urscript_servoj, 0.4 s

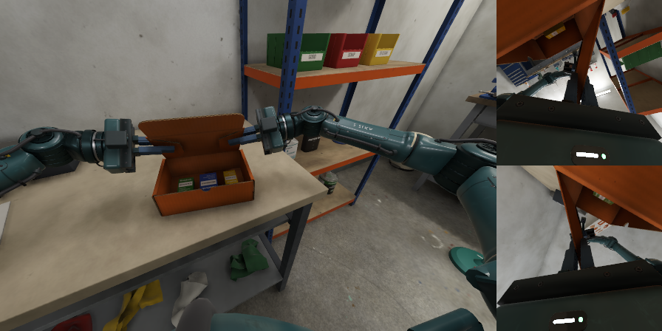R joints 83 53 -81 95 -26 42 -111, 518 -76 998, 15 97 -20, -78 -1 -63, 7. L joints 77 53 -74 96 -32 44 -107, 517 80 1000, 15 -97 -20, 77 -1 63, 9. Torso joints 270. Base. Camera 114 -20 1213, 78 -19 -60, -24 -97 0
servoj([1.4400, 0.9214, -1.4122, 1.6646, -0.4480, 0.7293, -1.9408]) # right
rq_move(239) # right
servoj([1.3513, 0.9187, -1.2843, 1.6693, -0.5518, 0.7621, -1.8702]) # left
rq_move(235) # left
set_torso([0.270])
set_base([0.000, 0.000, 0.0000])

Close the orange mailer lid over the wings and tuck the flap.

servoj([1.4031, 0.9326, -1.3881, 1.6890, -0.4467, 0.7142, -2.0039]) # right
rq_move(255) # right
servoj([1.3246, 0.9370, -1.2702, 1.7058, -0.5665, 0.7168, -1.9151]) # left
rq_move(192) # left
set_base([0.000, 0.000, -0.0002])
